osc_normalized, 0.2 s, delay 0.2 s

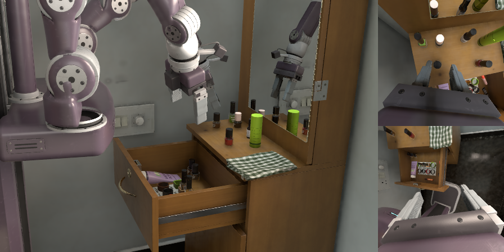R 322 -124 943, 16 36 -92, 39 -88 -28, 94. L 526 351 798, 40 -9 -91, -20 -98 1, 45. Base. Camera 79 -1214 1299, 21 92 -34, 98 -21 2

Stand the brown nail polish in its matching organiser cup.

[0.000, 0.000, 0.000, 0.000, 0.000, 0.000, -1.00, 0.005, 0.004, -0.011, 0.000, 0.000, 0.000, 0.05, 0.000, 0.000, 0.000]
